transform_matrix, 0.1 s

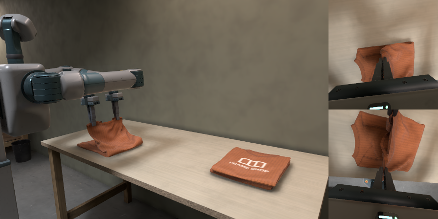R 441 38 156, 0 -10 -100, -1 -100 10, 6. L 623 36 155, 0 -9 -100, -2 -100 9, 3. Base. Camera -357 -1171 503, 76 62 -19, 63 -78 -3
right matrix: 1.000 -0.012 -0.003 0.441 -0.013 -0.995 -0.098 0.038 -0.002 0.098 -0.995 0.156; gripper: 0.006
left matrix: 1.000 -0.015 0.001 0.623 -0.015 -0.995 -0.094 0.036 0.003 0.094 -0.996 0.155; gripper: 0.003
base: 0.000 0.000 0.000

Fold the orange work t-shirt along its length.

right matrix: 1.000 -0.013 -0.001 0.443 -0.013 -0.992 -0.124 0.067 0.000 0.124 -0.992 0.120; gripper: 0.007
left matrix: 1.000 -0.015 -0.006 0.625 -0.015 -0.992 -0.121 0.066 -0.004 0.121 -0.993 0.119; gripper: 0.000
